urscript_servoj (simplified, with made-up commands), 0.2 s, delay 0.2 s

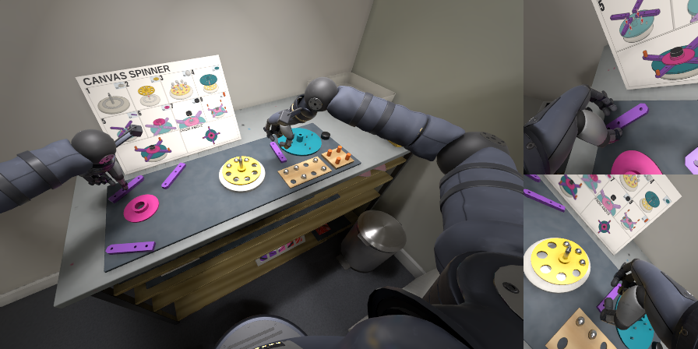R joints 75 57 -70 103 71 -64 21, 585 -234 961, 1 0 -100, 90 43 0, 12, tips 17 28 107, 17 67 108, 7 44 74, -10 40 66, -22 39 60. L joints 85 41 -92 91 49 -87 95, 633 266 900, 0 0 -100, -74 -68 0, 32, tips 15 -23 125, 24 -70 126, 6 -70 125, -10 -40 66, -21 -39 59. Torso joints 651. Base. Camera 125 -25 1362, 64 -22 -74, -32 -95 0
right: servoj([1.3149, 0.9910, -1.2221, 1.7936, 1.2410, -1.1173, 0.3620])
right: rq_move(223)
right: set_thumb([0.017, 0.028, 0.107])
right: set_index([0.017, 0.067, 0.108])
right: set_middle([0.007, 0.044, 0.074])
right: set_ring([-0.010, 0.040, 0.066])
right: set_little([-0.022, 0.039, 0.060])
left: servoj([1.4826, 0.7203, -1.6131, 1.5800, 0.8559, -1.5118, 1.6594])
left: rq_move(170)
left: set_thumb([0.015, -0.023, 0.125])
left: set_index([0.024, -0.070, 0.126])
left: set_middle([0.006, -0.070, 0.125])
left: set_ring([-0.010, -0.040, 0.066])
left: set_little([-0.021, -0.039, 0.059])
set_torso([0.651])
set_base([0.000, 0.000, 0.0000])

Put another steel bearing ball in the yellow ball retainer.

right: servoj([1.2768, 1.1865, -1.1804, 1.6919, 1.5305, -1.0615, -0.0976])
right: set_index([0.017, 0.066, 0.108])
right: set_little([-0.021, 0.039, 0.060])
left: servoj([1.4833, 0.7202, -1.6131, 1.5804, 0.8560, -1.5128, 1.6592])
left: set_thumb([0.015, -0.022, 0.125])
